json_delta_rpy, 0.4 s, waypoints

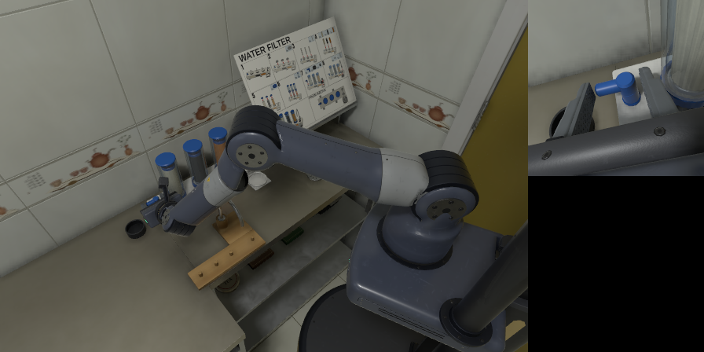R 762 122 851, 82 -34 -46, -38 -92 0, 50. Base. Camera 141 544 1614, 35 -62 -71, -89 -46 -3

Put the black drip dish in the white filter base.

{"arm": {"position": {"x": -14.2, "y": 33.0, "z": 17.3}, "rotation": {"roll": 1.5, "pitch": 3.5, "yaw": -4.2}, "grip": 0.74}, "base": {"forward": -0.7, "left": 0.5, "turn_left": 0.0}}
